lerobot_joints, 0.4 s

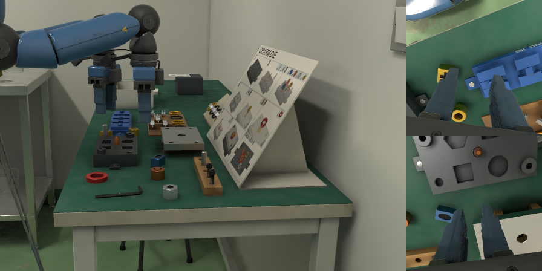R joints -21 13 93 0 -106 20, 488 -61 105, 0 1 -100, -1 100 1, 21. L joints -9 -8 113 0 -104 -22, 378 171 78, 1 0 -100, 50 86 1, 41. Torso joints 807. Base. Camera 489 -1188 361, 12 96 -26, 99 -12 2
{"right_j1.pos": -20.7, "right_j2.pos": 13.3, "right_j3.pos": 92.8, "right_j4.pos": 0.3, "right_j5.pos": -105.7, "right_j6.pos": 20.4, "right_grip.pos": 23, "left_j1.pos": -8.7, "left_j2.pos": -8.5, "left_j3.pos": 113.2, "left_j4.pos": -0.3, "left_j5.pos": -104.3, "left_j6.pos": -21.5, "left_grip.pos": 43, "t1.pos": 806.9, "forward.pos": 0.0, "left.pos": 0.0, "turn_left.pos": 0.0}

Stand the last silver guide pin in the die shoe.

{"right_j1.pos": -10.9, "right_j2.pos": 22.2, "right_j3.pos": 79.8, "right_j4.pos": -0.1, "right_j5.pos": -101.6, "right_j6.pos": 10.5, "right_grip.pos": 24, "left_j1.pos": -8.7, "left_j2.pos": -8.4, "left_j3.pos": 113.1, "left_j4.pos": -0.3, "left_j5.pos": -104.4, "left_j6.pos": -21.5, "left_grip.pos": 43, "t1.pos": 806.9, "forward.pos": 0.0, "left.pos": 0.0, "turn_left.pos": 0.0}
